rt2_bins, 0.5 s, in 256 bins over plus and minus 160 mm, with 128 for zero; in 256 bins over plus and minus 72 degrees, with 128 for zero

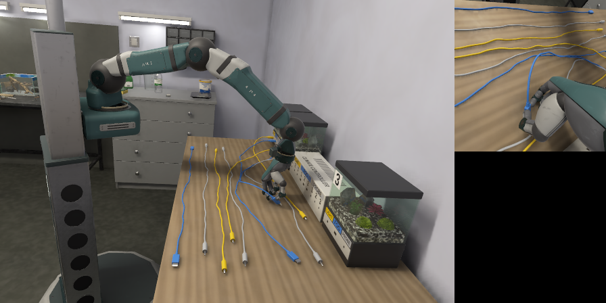R 446 -480 16, -7 -53 -84, -3 85 -53, 4, tips 19 33 108, 18 59 109, 7 45 62. Base. Camera -175 -1076 491, 53 77 -35, 84 -54 8

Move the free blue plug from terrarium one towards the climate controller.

0 129 128 128 128 128 129 255 126 110 141 124 144 140 128 128 128 128 128 128
